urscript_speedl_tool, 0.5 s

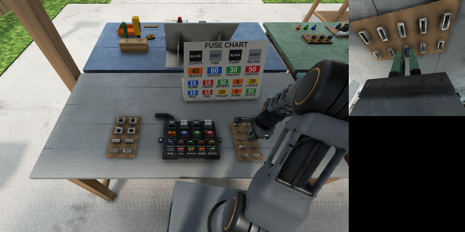R 357 655 371, 0 100 1, 0 -1 100, 14. Base. Head 8 54. Camera 703, 0 81 59, 100 0 0

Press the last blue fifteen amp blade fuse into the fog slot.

speedl(in_tool([-0.001, 0.000, 0.025, 0.00, 0.00, 0.00]), a=5)
rq_move(218)
set_base([0.000, 0.000, 0.000])
set_head([0.00, 0.00])
